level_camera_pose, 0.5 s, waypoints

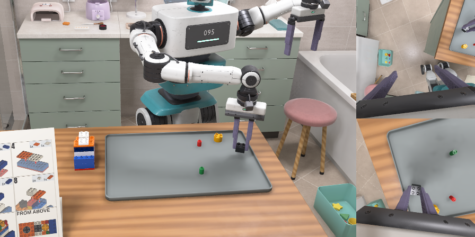R 256 790 1281, 0 100 -1, -97 0 23, 30. L 501 541 1601, 0 100 0, -87 0 -49, 128. Base. Camera 838, 2 48 88, 100 -5 0
R564697570500600499403500523030 L625635650500600500413500451128 B500500500

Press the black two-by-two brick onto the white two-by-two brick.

R542688569500600500401500516000
